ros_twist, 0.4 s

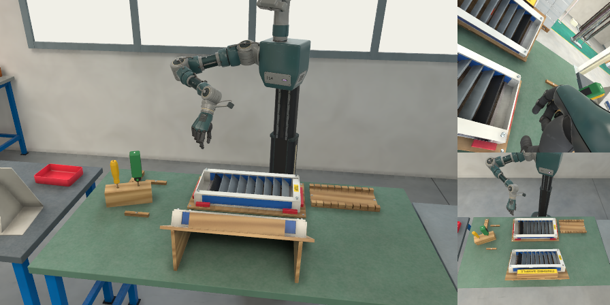R 473 -164 196, -2 -2 -100, 99 11 -2, 25, tips 18 21 117, 17 77 121, 6 44 90, -10 40 66, -21 39 59. Base. Camera 1824 705 926, -79 -44 -43, -49 87 0

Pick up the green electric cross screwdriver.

twist: {linear: {x: 0.000, y: 0.000, z: 0.000}, angular: {x: 0.00, y: 0.00, z: 0.00}}
gripper: {position: 0.096}
thumb: {thumb_x: -0.003, thumb_y: -0.047, thumb_z: 0.000}
index: {index_x: 0.014, index_y: 0.038, index_z: -0.002}
middle: {middle_x: 0.000, middle_y: 0.116, middle_z: 0.042}
ring: {ring_x: 0.000, ring_y: 0.000, ring_z: 0.000}
little: {little_x: 0.000, little_y: 0.000, little_z: 0.000}
cmd_vel: {linear: {x: 0.000, y: 0.000}, angular: {z: 0.000}}
